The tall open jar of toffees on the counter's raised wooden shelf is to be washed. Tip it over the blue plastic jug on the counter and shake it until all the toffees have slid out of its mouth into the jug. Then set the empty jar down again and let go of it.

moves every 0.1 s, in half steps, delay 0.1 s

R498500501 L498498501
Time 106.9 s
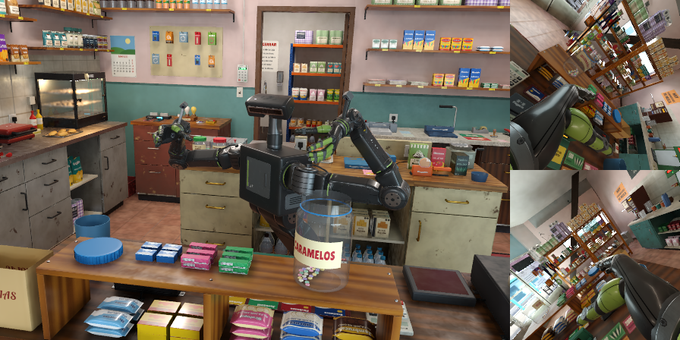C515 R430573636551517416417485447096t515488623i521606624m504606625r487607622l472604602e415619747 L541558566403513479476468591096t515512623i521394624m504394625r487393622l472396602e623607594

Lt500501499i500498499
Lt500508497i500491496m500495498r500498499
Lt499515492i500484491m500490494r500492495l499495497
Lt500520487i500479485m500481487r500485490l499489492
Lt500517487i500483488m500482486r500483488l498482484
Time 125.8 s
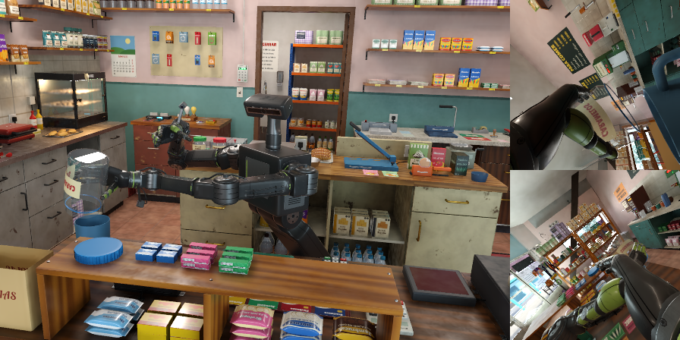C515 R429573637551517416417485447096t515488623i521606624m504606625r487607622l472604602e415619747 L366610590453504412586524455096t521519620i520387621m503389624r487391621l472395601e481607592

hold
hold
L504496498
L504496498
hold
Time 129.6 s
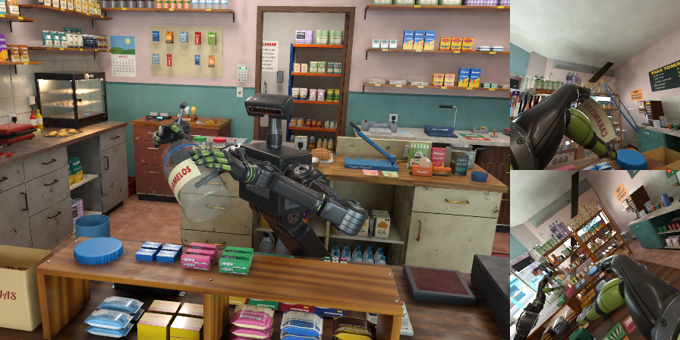C515 R430573636551517416417485447096t515488623i521606624m504606625r487607622l472604602e415619747 L466576525412528462500580559096t520519620i520388621m503389624r487391621l472395601e578614554

L569496459533504518500
L568498460533504518500
L567498458533502515500
L567498458533502515500
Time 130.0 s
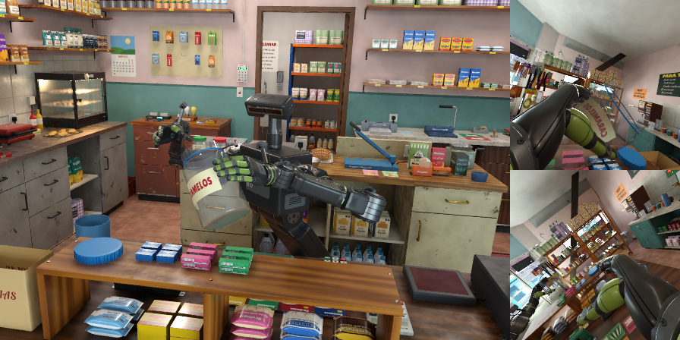C515 R430573636551517416417485447096t515488623i521606624m504606625r487607622l472604602e415619747 L481575515407525471492562578096t519519620i520388621m503389624r487390621l472395601e594606561

L567500458533504515500e546470538
L568500460532504516500t497459504i501533508m501521502e539472537
L566498461532504516500
L564500462533506515500
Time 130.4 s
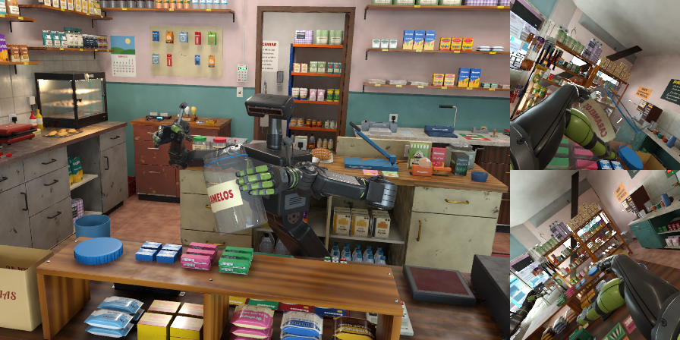C515 R430573636551517416417485447096t515488623i521606624m504606625r487607622l472604602e415619747 L495576506404519480488539591096t519519620i521387621m503389624r487390621l472395601e604599569

L557498465528506513500
L550498470520504511500
L548498471518504510500
L558500464517502512500t498460504i499534508
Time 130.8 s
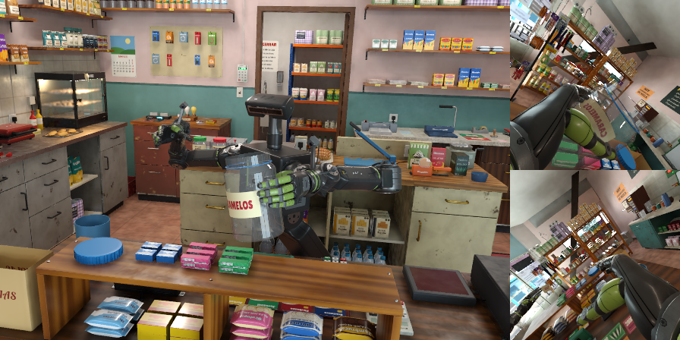C515 R430573636551517416417485447096t515488623i521606624m504606625r487607622l472604602e415619747 L508576498402513487489518598096t519519620i521387621m503389624r487390621l472395601e609587577

L573498453516500515500e458390533
L584500448511498515500
L586502447505494511500t499460504
L583508451502490508500
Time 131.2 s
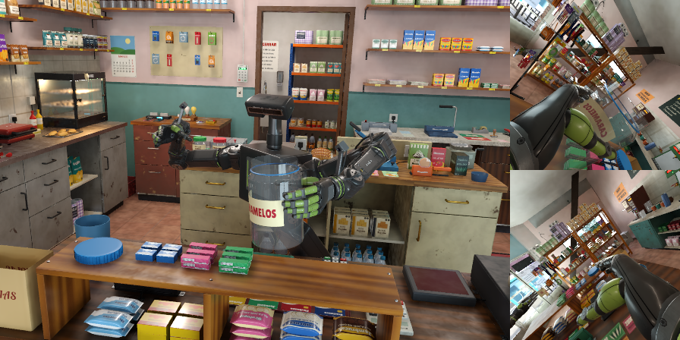C515 R430573636551517416417485447096t515488623i521606624m504606625r487607622l472604602e415619747 L523576488401505489489506599096t520519620i521387621m503389624r487390621l472395601e602566584

L575512457499486507500
L563518465498486505500
L553526471499488503500
L538534478500492500500
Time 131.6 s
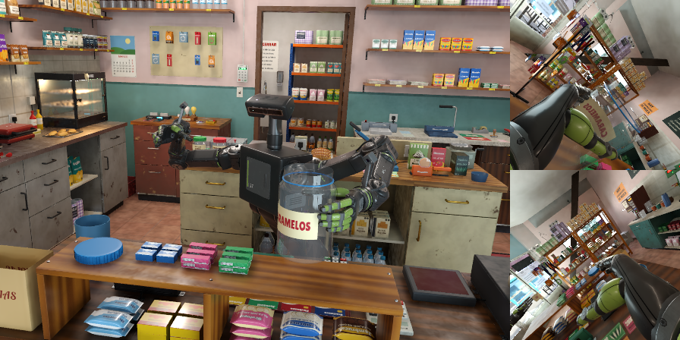C515 R430573636551517416417485447096t515488623i521606624m504606625r487607622l472604602e415619747 L540580477402500480480505598096t520519620i520387621m503389624r487391621l472395601e603570582

L526540486500494500500
L516540491500496500500
L509534496
L504528500500498500500
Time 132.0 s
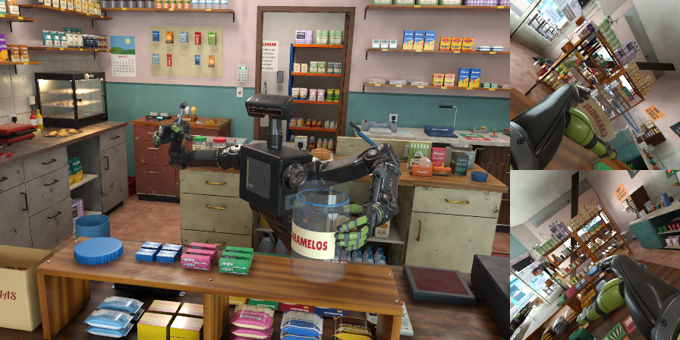C515 R430573636551517416417485447096t515488623i521606624m504606625r487607622l472604602e415619747 L546589473403500476476505597096t521519620i520387621m503389624r487391621l472395601e605576579

L501520502
L499512503
hold
hold
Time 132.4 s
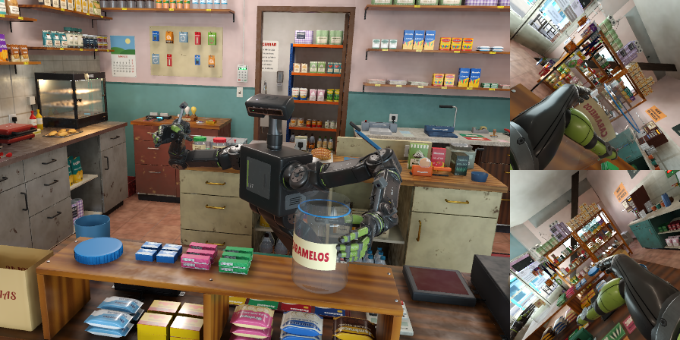C515 R430573636551517416417485447096t515488623i521606624m504606625r487607622l472604602e415619747 L547594472403500475475505597096t521519620i520387621m503389624r487391621l472395601e606579579

L499500503
hold
Lt499480505i500517506m500510502r500504501
Lt499500500i499500500m499500500r499500500
Lt500502499i500498499m500498499r500498499l500498499
Lt499504497i500496497m500496497r500496497l500495497
Lt499506496i500492494m500493494r500490493l500490493
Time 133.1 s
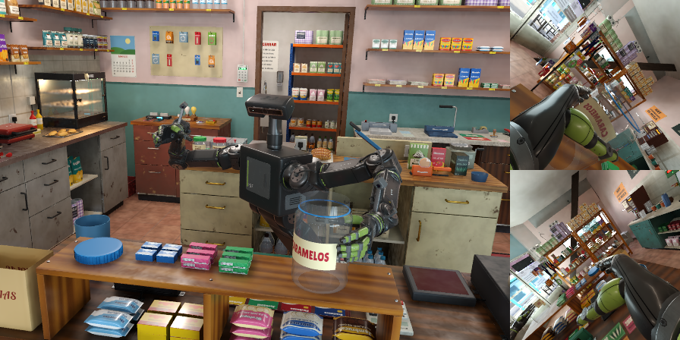C515 R430573636551517416417485447096t515488623i521606624m504606625r487607622l472604602e415619747 L547594472403500475475505597096t521522619i521384619m503387623r487389620l472394600e606579579

L499498503t496514488i500487487m501485487r501483487l498484486
Lt496514487m501488489l498487487
Lt494508491i500493493m501489491
Lt497502497m500495496r500495496l499496495
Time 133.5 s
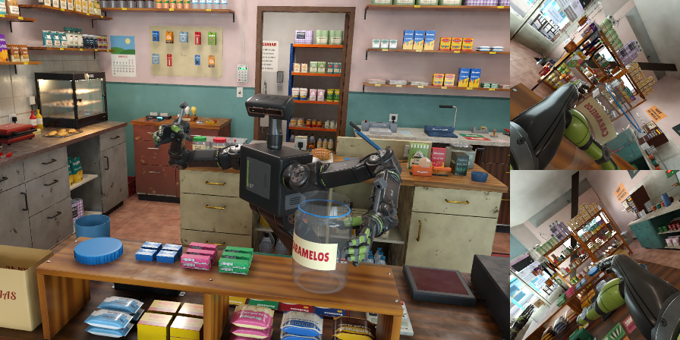C515 R430573636551517416417485447096t515488623i521606624m504606625r487607622l472604602e415619747 L547594472403500475475505597096t517536607i521372608m504373611r488373607l470378587e606579579

hold
L506496504
L521494508
L536490512
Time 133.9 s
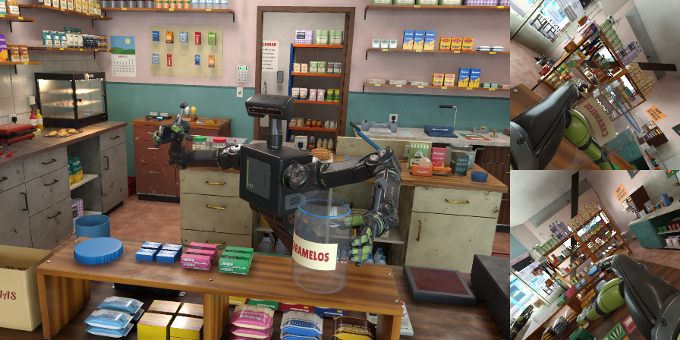C515 R430573636551517416417485447096t515488623i521606624m504606625r487607622l472604602e415619747 L548594473403500475475505597096t515537606i521370607m504370608r488369605l470376585e607579579

L546484514
L554476517501500497500
L562466520501500488500
L562456520504500480500
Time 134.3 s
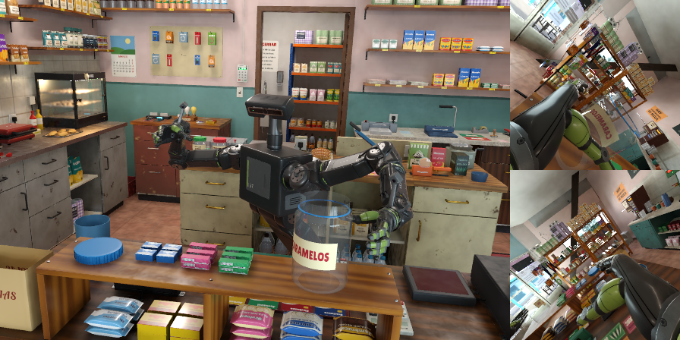C515 R430573636551517416417485447096t515488623i521606624m504606625r487607622l472604602e415619747 L559590475403502475475504597096t515537606i521370607m504370608r488369605l470376585e607574583

L556452516505500478500
L546454514505500478500
L539458513504500480500
L534462511503502488500
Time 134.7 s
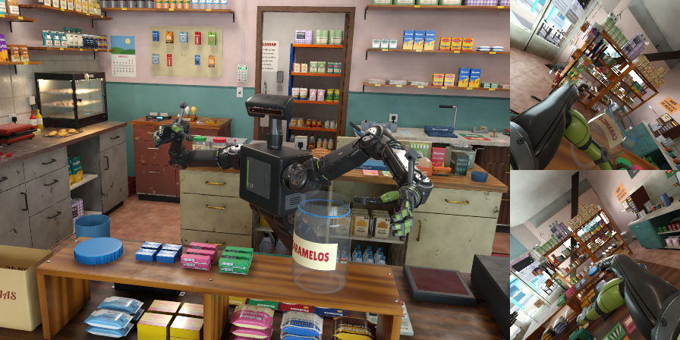C515 R430573636551517416417485447096t515488623i521606624m504606625r487607622l472604602e415619747 L571582479405519475476505597096t515537606i521370607m504370608r488369605l470376585e602562587

L527468510503502492500
L516478506
L506486504
hold
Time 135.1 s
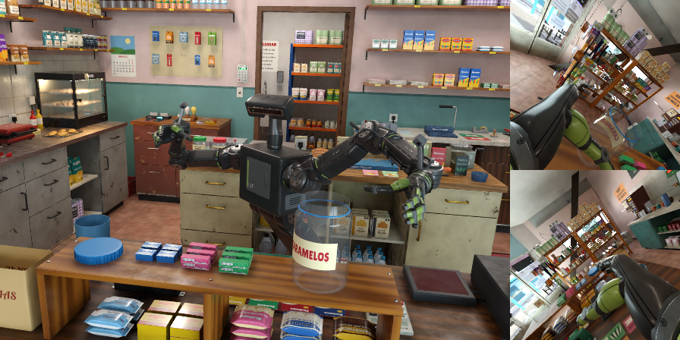C515 R430573636551517416417485447096t515488623i521606624m504606625r487607622l472604602e415619747 L576576480406524476477504597096t515537606i521370607m504370608r488369605l470376584e599559588

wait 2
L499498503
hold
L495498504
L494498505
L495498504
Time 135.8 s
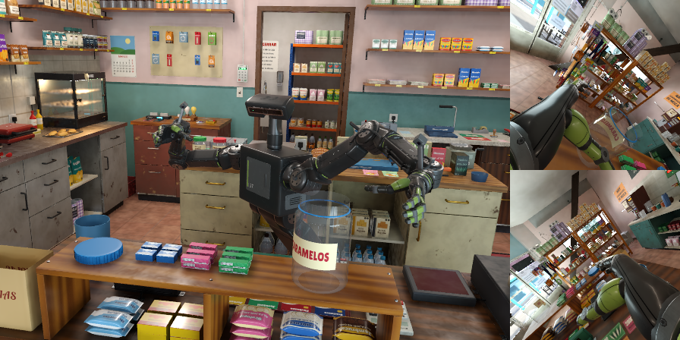C515 R430573636551517416417485447096t515488623i521606624m504606625r487607622l472604602e415619747 L576576480406524476477504597096t515537606i521370607m504370608r488369605l470376584e599558588

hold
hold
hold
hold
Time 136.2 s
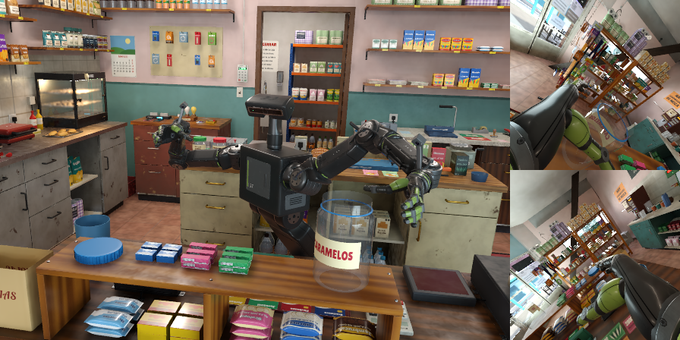C515 R430573636551517416417485447096t515488623i521606624m504606625r487607622l472604602e415619747 L576576480406524476477504597096t515537606i521370607m504370608r488369605l470376584e599558588

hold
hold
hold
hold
